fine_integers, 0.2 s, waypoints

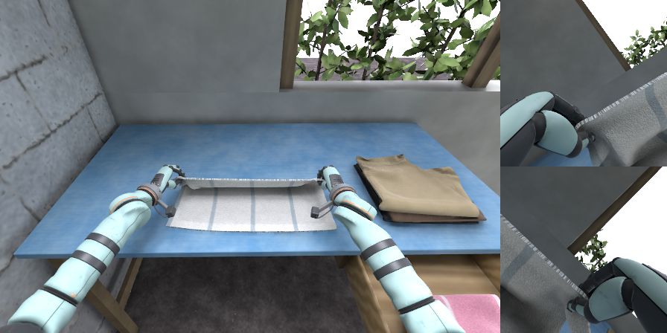R 700 -216 883, 67 5 -74, 74 0 67, 0, tips 16 33 104, 17 44 105, 4 38 105. L 703 213 884, 63 -34 -70, -74 0 -67, 0, tips 13 -38 102, 18 -44 105, 7 -47 104. Base. Head 0 31. Camera 152 1 1378, 78 0 -63, 0 -100 0
70019,-21648,88342,17934,18243,7455,0,1646,3320,10406,1749,4447,10479,350,3777,10471,70313,21340,88356,-17589,20048,-10537,0,1330,-3830,10168,1817,-4386,10457,736,-4656,10448,0,0,0,16,5490

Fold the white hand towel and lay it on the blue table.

68533,-21725,87996,17955,18282,7395,0,1977,7188,7801,1551,1930,8920,483,2475,9581,68836,21255,87995,-17576,20068,-10564,0,1911,-6969,7995,1553,-1909,8954,449,-3404,9770,22,-1,-1,16,5484
